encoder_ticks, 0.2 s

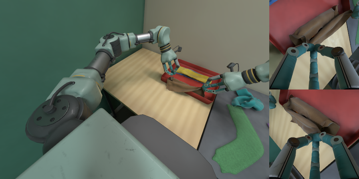R joints 88 28 -82 75 -95 85 -67, 596 -47 99, 1 56 -83, -5 -83 -56, 0, tips 0 -6 147, 7 0 142, -4 8 148. L joints 90 38 -86 74 -89 88 -80, 596 150 99, 0 -56 -83, 5 -83 56, 0, tips 0 8 145, 7 -3 146, -6 -4 146. Torso joints 253. Base. Camera 86 50 484, 49 41 -77, 64 -77 0
3046,2362,1118,2899,966,3012,1283,0,0,-6,147,7,0,142,-4,8,148,3071,2482,1070,2886,1037,3049,1132,0,0,8,145,7,-3,146,-6,-4,146,253,0,0,2048

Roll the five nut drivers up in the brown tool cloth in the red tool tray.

3045,2355,1119,2877,963,3012,1389,1,0,8,139,-2,-2,137,13,-8,134,3071,2472,1068,2864,1035,3048,1241,0,0,7,145,3,-1,144,-2,-3,144,254,0,0,2048
